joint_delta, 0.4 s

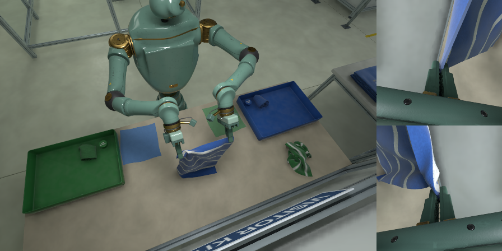R joints 83 21 -62 81 72 -101 -9, 669 -123 389, 70 0 -72, 72 0 70, 5. L joints 101 23 -89 80 82 -85 -3, 669 114 390, 69 1 -72, -72 -1 -69, 3. Torso joints 401. Base. Camera 878 -188 1094, -42 18 -89, 33 94 4

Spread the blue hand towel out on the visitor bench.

R462544485619558420598499 L488543481622526451590501
